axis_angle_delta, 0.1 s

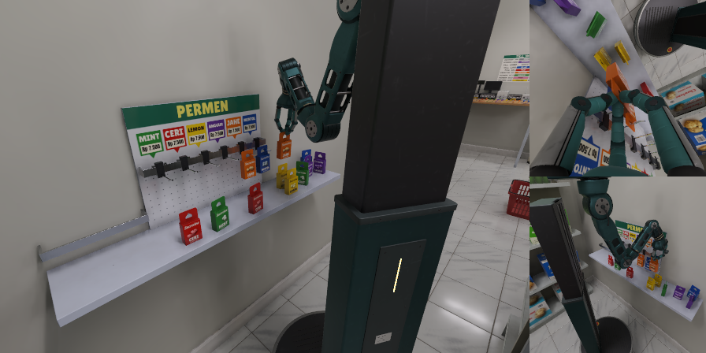R 447 82 277, -1 12 -99, -85 53 7, 2, tips 0 -8 152, 10 6 153, -7 4 152. Base. Camera -556 385 508, 90 -19 -38, -21 -98 -3

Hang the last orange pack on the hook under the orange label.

position: -5.2 3.6 -0.9; rotation: 0.31 -0.12 0.94 2.1; gripper: 0.0; thumb: 0.0 0.3 -0.2; index: -0.7 -0.4 -0.4; middle: 0.4 -0.3 -0.3
base: 0.0 0.0 0.0
